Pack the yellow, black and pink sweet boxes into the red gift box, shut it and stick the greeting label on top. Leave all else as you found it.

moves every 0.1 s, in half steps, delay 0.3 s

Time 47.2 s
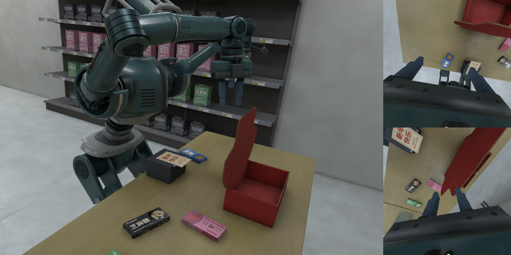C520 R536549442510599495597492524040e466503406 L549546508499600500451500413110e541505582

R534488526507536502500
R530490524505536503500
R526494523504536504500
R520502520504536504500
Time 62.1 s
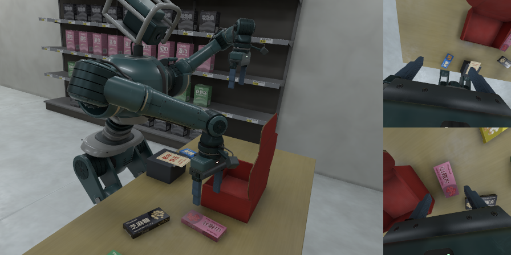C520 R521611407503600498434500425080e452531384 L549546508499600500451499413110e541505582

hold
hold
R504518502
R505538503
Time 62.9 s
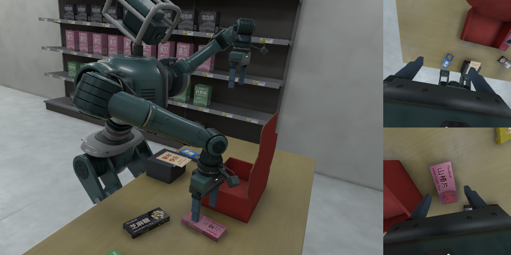C520 R521622406500600500441500419080e455536384 L549546508499600500451499413110e541505582

R501522499 L484518485496494493500
L469534471492488488500
L454548455488482487500
L444560446485478486500e493478471
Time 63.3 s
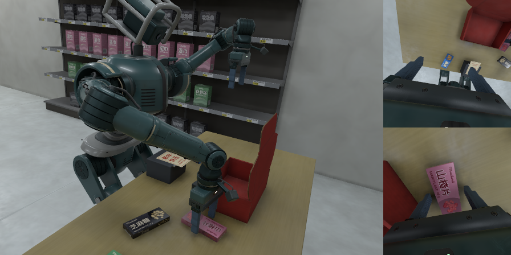C520 R521631407500600500441500419079e458543384 L549546508500600500451499413110e541504582

L438564443485476489500e491472460
R499494501 L435564442483474493500e493474447
R499472501500504500500 L435564442483474499500e495476437
R501444504500512500500 L435566442484476503500e493476429
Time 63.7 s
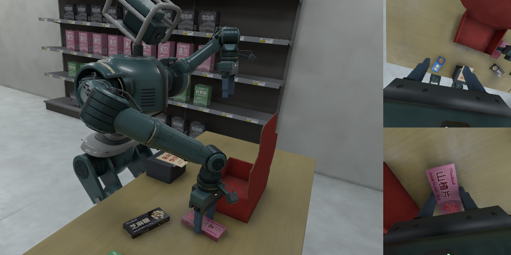C520 R521633407500600500441500419055e458543384 L539557498510599492463497407080e541502578

R504426510499524499500 L434566444484476506500e489478419
R505420517499534499500 L434566444485476508500e485482411
R507418526500538500500 L435566442487476509500e481488404
R508424536501538499500 L437564438487476512500e477494400
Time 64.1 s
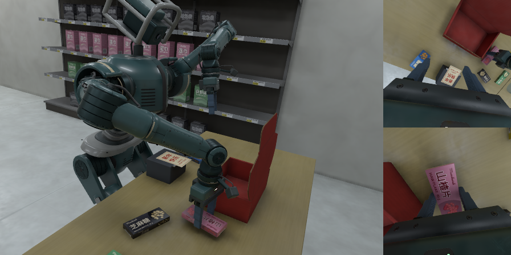C520 R521626407500600500437500422054e456540384 L525571486515598484482487403080e539496564

R512432543501538499500 L437562433486476515500e472502396
R514440546500536500500 L439560429489478515500e469510396
R514452546500536500500 L443556425491478516500e472520402
R517460549500538500500 L447552419490478519500e473530406
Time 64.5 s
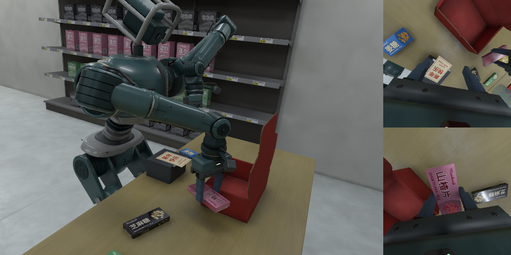C520 R523609412501600500419500442054e455531385 L511586474512597477501477403080e534493543

R520472549500538500500 L453546414490480519500
R524482551501538499500 L457542407492480521500
R528490553501538499500 L462536403495480521500
R532494551500538500500 L466532399495480521500e505574439
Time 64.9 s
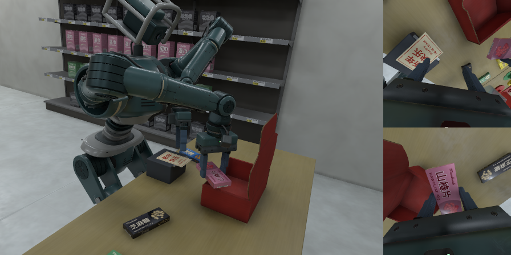C520 R526597423500600499406500467054e460525389 L497599457504596472521472406080e528497520

R541500549500538500500 L470528398494480524500e517590447
R548504551501538499500 L475526397497480527500e524608452
R554510548501538499500 L477524400500480527500e512608457
R557516546500538500500 L480526405501480528500
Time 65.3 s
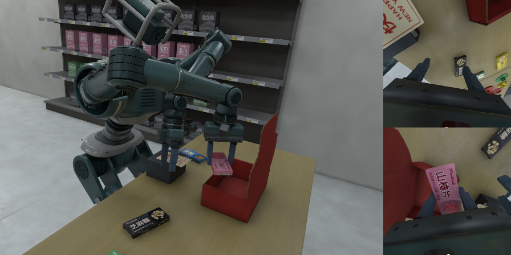C520 R532595434500600499400500496054e469521396 L488607437493594468540473412080e527511505

R553526538499536499500 L486524421504480531500
R546534531500536497500 L491522439504482531500e498592483
R533536519501530499500 L495520461504486526500e502578493
R516532509500520500500e520514517 L497516481503492519500
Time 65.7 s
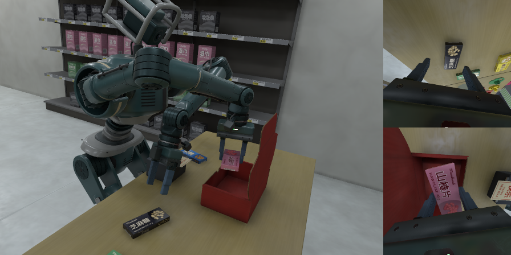C520 R543597445500600500403500525054e482522406 L482613415479592466557484420080e529534494

R505518503500510500500 L499506493501496510500
hold
R500502500
hold
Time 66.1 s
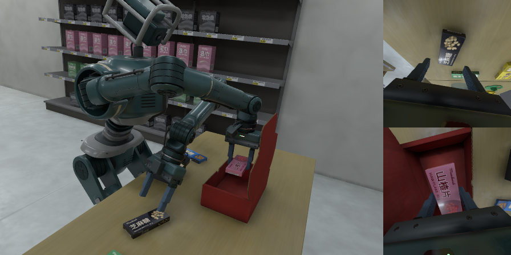C520 R550605450499600500411500546054e489526413 L480617406464587467567499426080e528549492

R500504500
R500524500
R501550499
R501568499
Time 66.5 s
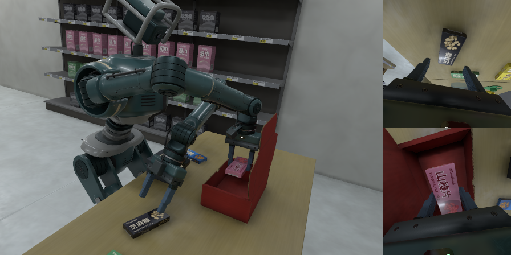C520 R551605450500600500412500547054e489527413 L480617406463587466567500426080e528549492

R500576500
R500572500
R499564499
R499550499
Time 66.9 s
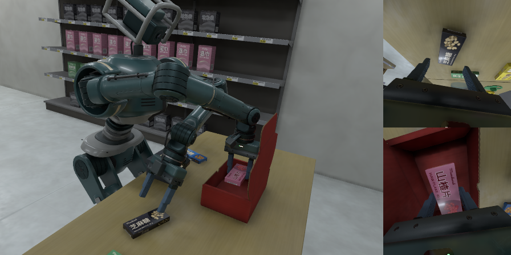C520 R551615450500600500412500547054e491532413 L480617406463587466567499426080e528549492

R500534500 L497504500500500503500
R501516499 L495516497495500507500
R500506500500500500518 L493530493491500511500
L493542493489500512500
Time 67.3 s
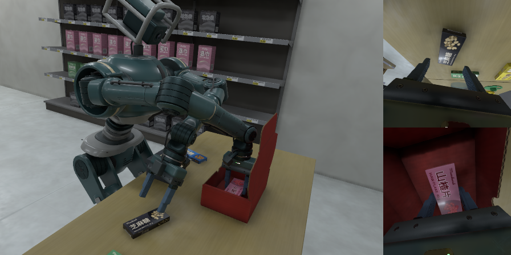C520 R551629450500600500412499547054e494540414 L480617406463587466567499426080e528549492

L495548491489500512500
R500498500 L498546494491500508500
R500494500 L499538499497500503472
R500474500 L499522501
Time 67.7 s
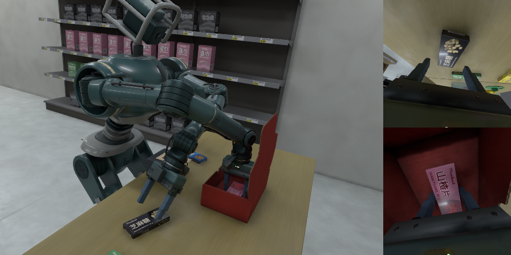C520 R551632450500600500412500547063e494541414 L479623405457582462567500426080e529557493

R499452499
R491434484499496499500
R478430466499494499500
R464442441
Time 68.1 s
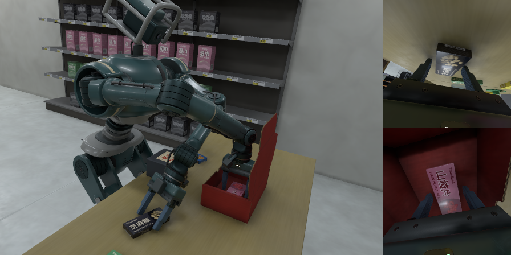C520 R551629450500600500412500547072e494540414 L478631404454579459567500426068e529564494

R455462422500496500500 L500496500
R450474411 L501474499500498500500
R450482408500496500508 L508450500497496500500
R453484408e429490451 L526434511497494500500
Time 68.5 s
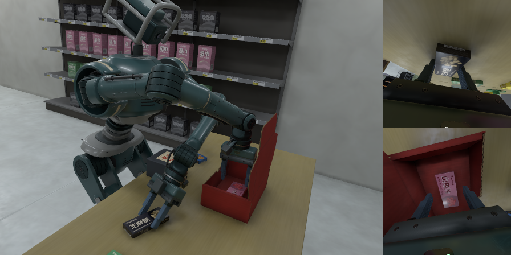C520 R546615443501600499411501545072e486530407 L478631404454579459567500426054e529564494

R455486404500498500500e429492456 L547428520497490500500
R457484404500498500500 L563434529497490500500
R459484403 L573446537497492500500
R462486403500498500500e437516468 L580456541497492500500
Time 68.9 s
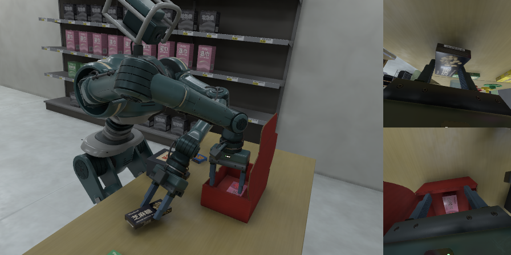C520 R536610422502600499409502542080e470527394 L481621405456579457569499428054e533557496

R464486403e439524471 L581464543499492501500
R466486402499498501500 L581468546500492500500
R467486400 L581472549500490500500
R469490399 L582474553500490500500
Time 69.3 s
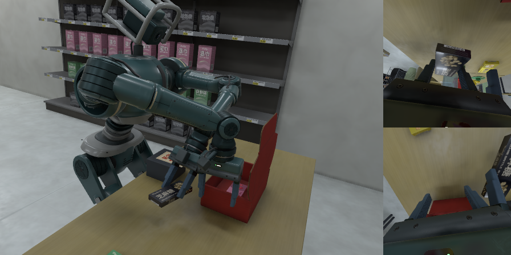C520 R527607401503600500409502541080e455529386 L497609413460578451575497433054e545547508

R470494401501498501500 L578480554501490501500
R472504399 L579486556501490501500
R476514401 L580490557500492500500
R481536410499500501500 L579494558501492501500
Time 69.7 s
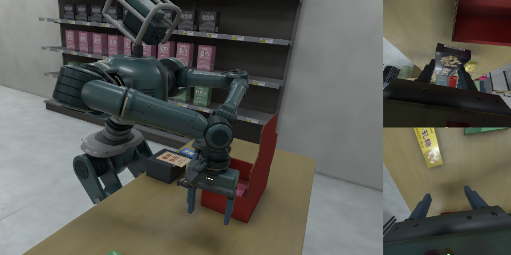C520 R520604378502600499408503540080e445532382 L515602423463577448579497439054e554543523

R486556424498498504500 L579500561501490501500
R493562453 L577508560503492500500
R497556479 L573514558504492502500
R499534493 L560522549504490502500e505508544
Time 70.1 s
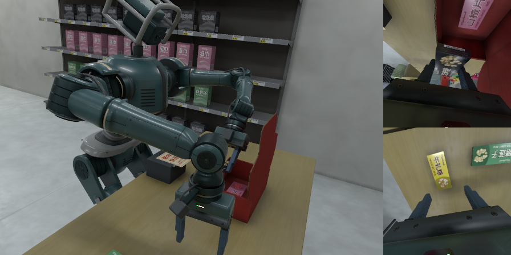C520 R515608357502600500408501539080e444537381 L533600436466577446583498445054e560544539

L542526532503492500500e501502526
Re504496502 L520518517503496500500e502500509
Le500500503
R501498501
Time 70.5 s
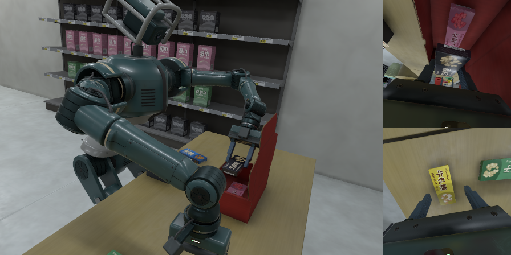C520 R513619350500600500408500539080e447543381 L548603448470578445587500451054e562546552

hold
hold
hold
R506518500 L499484520504500496490
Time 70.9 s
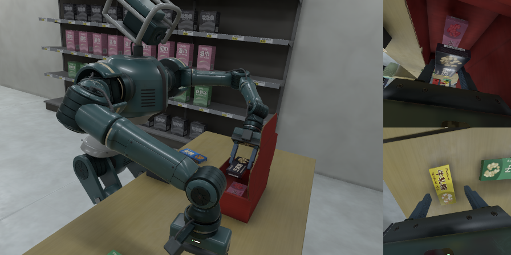C520 R513619350500600500408500538080e448542381 L551605450470579446588500453054e562546554

R513536499 L495466542512498492490
R514544501 L494450562517498493490
R511544501 L491442575519500491500
R506540500 L490438582519500491500
R503534500500500500472 L488436583519500491500
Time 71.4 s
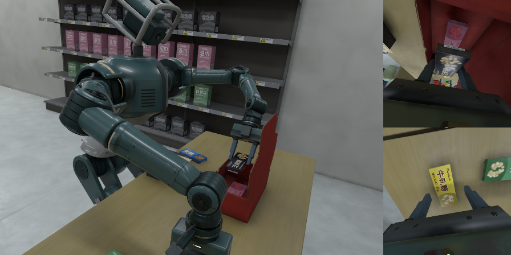C520 R515623350500600500408500539080e450544381 L550601455473582449588500453054e561542557

R501520499 L490436582517500493500
R500506500 L488438580516500494500
L488436580514500495500
L488436580513500494500
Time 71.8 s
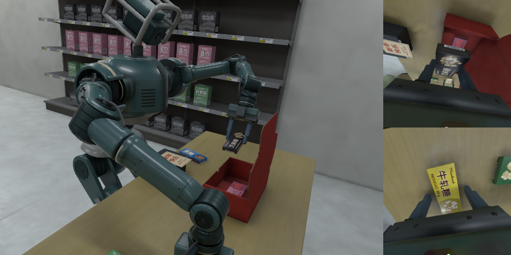C520 R516632350500600500408500539078e454549382 L548588472480590461588500453053e558531569

L488436583513500494500
R500496500 L487436581512502495500e468480558
R500474503501500499500 L488436580510502496500
R502450511503500497500 L488436580509500498500
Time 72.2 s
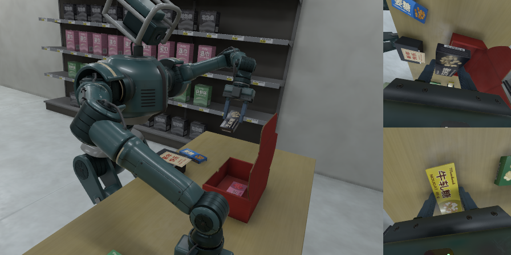C520 R516633350500600500408500539054e454550382 L546574490485594470588500453053e553524581

R511438539504500496500 L487434581509500498500
R519440569507500493500 L487436579506500498500
R520454589506502495500 L489446566504500499500
R521466599504502496500 L491458551504500499500
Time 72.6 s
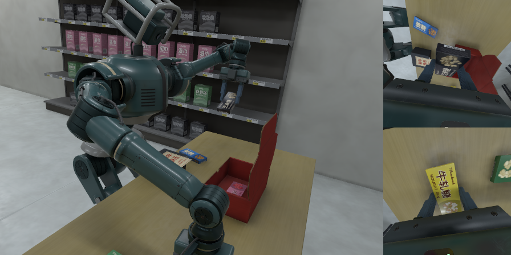C520 R516627351501600501408500539054e452547381 L543560507488597477588500453053e546522594

R522472603504500496500e497474503 L496476528
R521474602503500497500e505472506 L500492508
R521476605503502500500e515476508
R521476602503502500500e519478510
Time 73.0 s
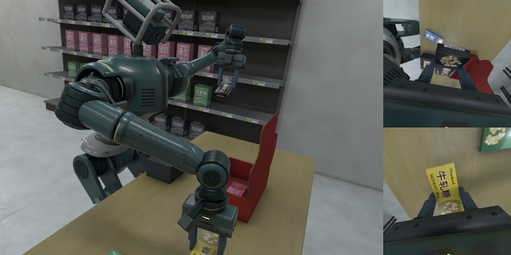C520 R521616370505600505408503539054e447540381 L541549522490598481588500453053e540523602

R521476602501502499500e528478513
R524476602501502499500e533476516
R527476602
R531476601500502500500
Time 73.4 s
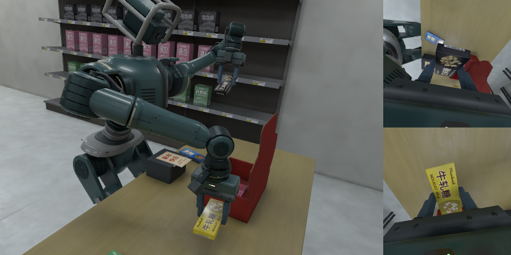C520 R525611392506600506408503540054e449534382 L541548523490598481588500453053e540523603

R536478597499504501500
R541480597
R547482592499502501500
R551486591497504503500e577484560
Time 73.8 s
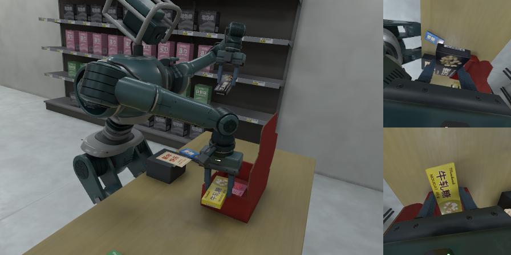C520 R530606415506600506409503542054e459529387 L541548523490598481588500453053e540523603

R559492587497504503500e580490568
R559502581496504504500
R545520559494504505500
R529530536494504505500
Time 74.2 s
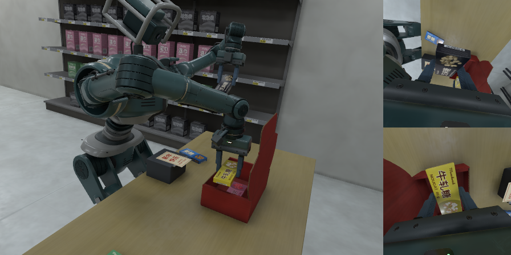C520 R540602436504600504410502544054e475525398 L541548523490598481588500453053e540523603

R515522516
hold
hold
hold
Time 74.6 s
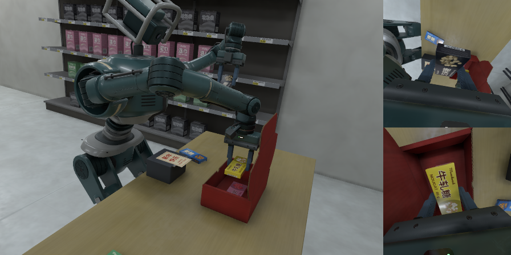C520 R550606450500600500412500547054e489528411 L541548523490598481588500453053e540523603

R500520500
R500542500
R499558499
R500564497
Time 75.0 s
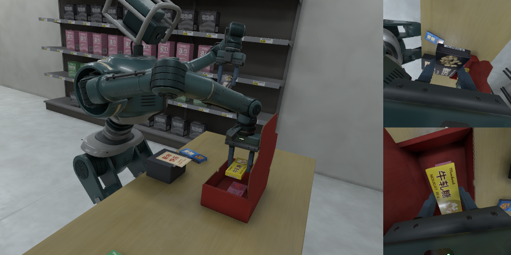C520 R551606450500600500412500547054e490528412 L541548523490598481588500453053e540523603

R500558500
R500548500
R500536500
R500526500
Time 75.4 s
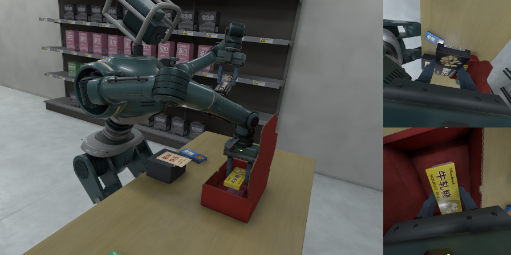C520 R551616450500600500412500547054e492534412 L541548523490598481588500453053e540523603

R500514500
R500504500500502500518
R500500500
hold
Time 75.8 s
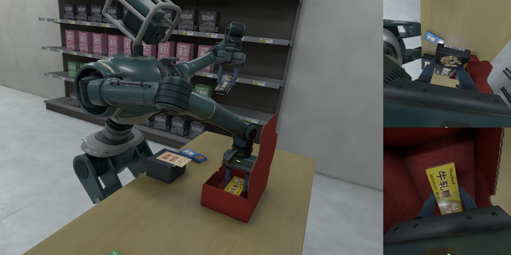C520 R551627450500600500412500547054e493539413 L541548523490598481588500453053e540523603

hold
R500496500
R500476500500498500500
R500454500500494500500
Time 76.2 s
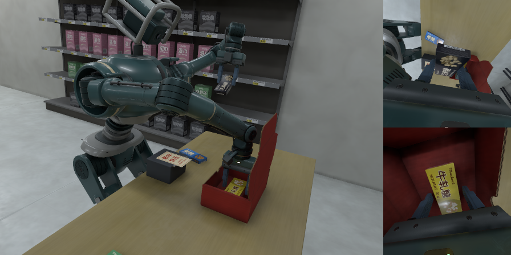C520 R551627450500600500412500548072e493540413 L541548523490598481588500453053e540523603

R497450500499484499500
R496456498500472497500
R492464497500464497500
R490468495499464496500
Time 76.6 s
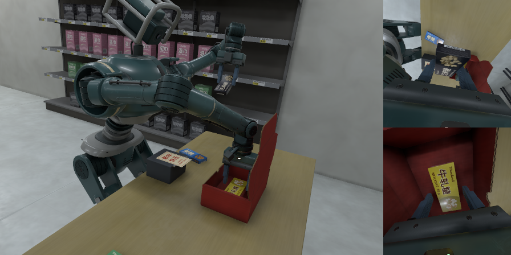C520 R551622450500600500411500546072e492537413 L541548523490598481588500453053e540523603

R485468495499464496500
R482468492500464497500
R479468492499464499500
R476468492497464497500
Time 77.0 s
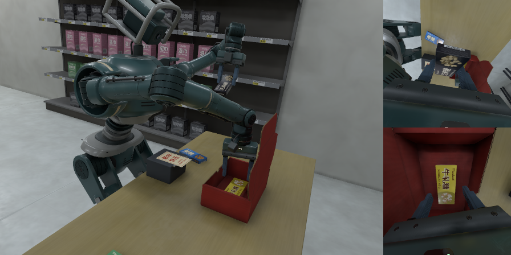C520 R549614450503600500403503523072e489532410 L541548523490598481588500453053e540523603

R472468490497464497500
R471468488499464499500
R471466488499464499500
R468466488499464499500
